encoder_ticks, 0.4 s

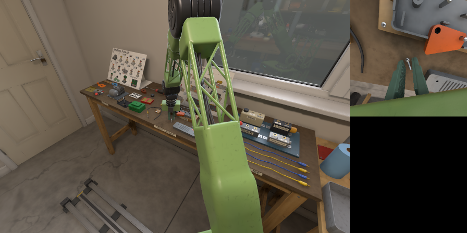R joints -3 38 110 -1 31 19, 806 36 7, 2 0 -100, -27 -96 0, 16. Torso joints 577. Head -12 38. Camera 25 177 652, 77 -16 -61, -21 -98 0
2015,2477,3303,2042,2400,2263,16,577,1912,2479

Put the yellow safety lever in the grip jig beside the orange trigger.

2011,2469,3222,2032,2481,2158,43,577,1910,2479
